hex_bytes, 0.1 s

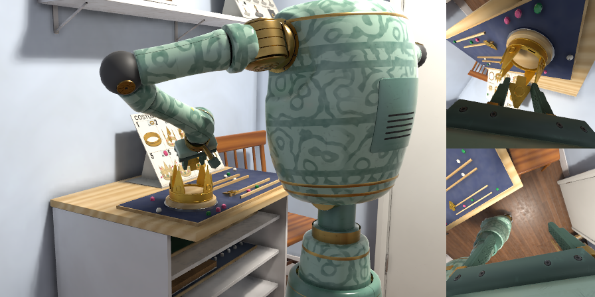R 400 68 1772, 0 100 0, 74 0 67, 110. L -88 277 1381, -13 64 76, -92 22 -34, 43. Base. Camera 438, 0 17 99, 100 0 0

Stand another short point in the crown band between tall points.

80080080080080080000088880585F7F47D98DDB36800800800
